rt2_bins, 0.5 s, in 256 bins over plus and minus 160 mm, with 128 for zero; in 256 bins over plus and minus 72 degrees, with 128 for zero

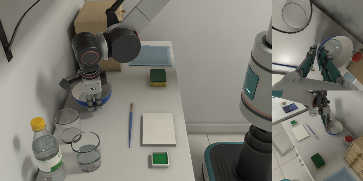R 751 215 64, 7 -27 -96, 25 -93 28, 14. Camera 567 948 647, 4 -81 -59, -100 -3 -3

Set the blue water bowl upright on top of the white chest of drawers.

0 128 128 149 124 127 128 255
